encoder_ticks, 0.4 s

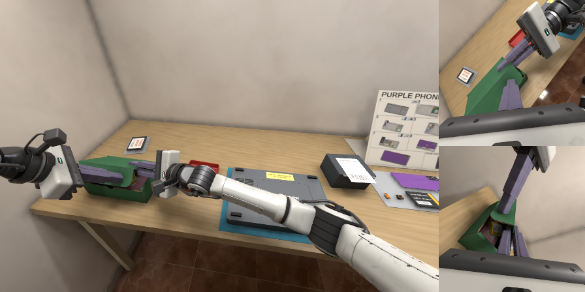R joints 50 8 -67 82 -147 20 -41, 577 204 114, 53 82 -22, 57 -15 81, 8. L joints 35 54 -22 114 -108 78 -25, 523 239 125, 47 -41 -78, -82 -52 -22, 0. Torso joints 318. Base. Head -8 38. Camera 155 -12 499, 78 -11 -61, -14 -99 0
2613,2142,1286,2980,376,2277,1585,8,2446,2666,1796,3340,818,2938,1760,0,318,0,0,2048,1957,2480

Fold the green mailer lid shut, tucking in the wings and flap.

2611,2140,1292,2979,380,2273,1590,5,2457,2648,1777,3313,805,2940,1751,0,317,0,0,2048,1956,2480
